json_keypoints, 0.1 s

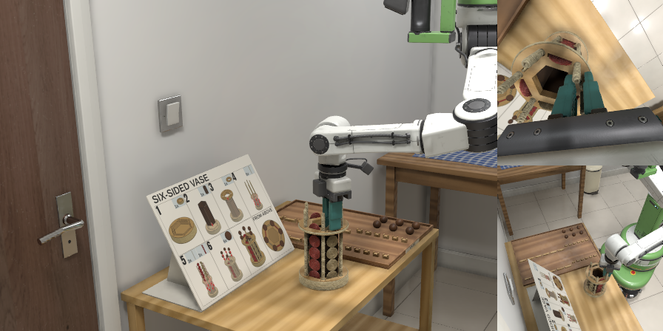R 602 340 171, 1 0 -100, -79 61 -1, 16. Base. Camera 29 1780 774, 47 -84 -28, -88 -48 -3
{"arm": {"points": [600.9, 340.6, 291.2, 615.9, 329.3, 171.4, 587.8, 351.0, 171.1]}, "base": [0.0, 0.0, 0.000]}

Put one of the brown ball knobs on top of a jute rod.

{"arm": {"points": [600.9, 340.6, 297.9, 616.0, 329.4, 178.0, 587.9, 351.1, 177.7]}, "base": [0.0, 0.2, 0.000]}
